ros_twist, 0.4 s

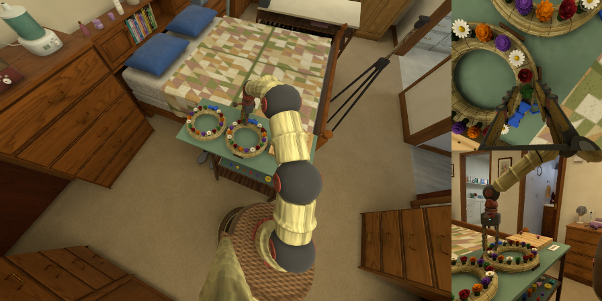R 717 255 861, -1 0 -100, 90 43 -1, 42. Base. Camera 42 212 1717, 43 12 -90, 26 -97 0

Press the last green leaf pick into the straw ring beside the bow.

twist: {linear: {x: 0.002, y: -0.001, z: 0.010}, angular: {x: 0.00, y: 0.00, z: 0.00}}
gripper: {position: 0.042}
cmd_vel: {linear: {x: 0.000, y: 0.000}, angular: {z: 0.000}}
